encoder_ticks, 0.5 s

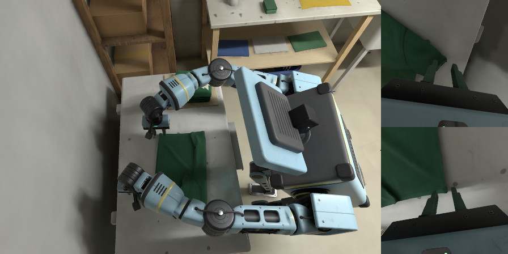R joints 140 12 -109 54 -67 88 -54, 657 -119 887, -2 0 -100, 100 5 -2, 33. L joints 135 9 -98 38 97 -86 -59, 728 157 897, 16 0 -99, 99 5 16, 34. Torso joints 287. Base. Camera 467 416 1940, 4 -47 -88, -100 -4 -3
3643,2181,807,2663,1281,3044,1433,33,3580,2153,931,2480,3148,1068,1381,34,287,0,0,2048

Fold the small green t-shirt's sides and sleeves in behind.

3637,2179,806,2656,1276,3037,1429,33,3575,2141,932,2455,3141,1078,1367,37,287,0,0,2048
